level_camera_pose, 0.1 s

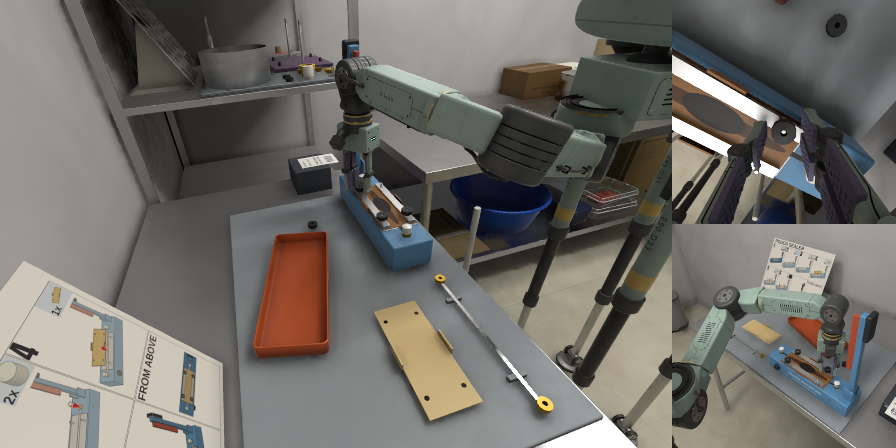R 35 373 742, 0 100 0, -74 0 67, 34. Base. Camera 1281, -3 55 84, 100 6 0
R509593435500600500426500567034 B500500500

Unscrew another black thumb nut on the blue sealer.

R509593436500600500467500594034
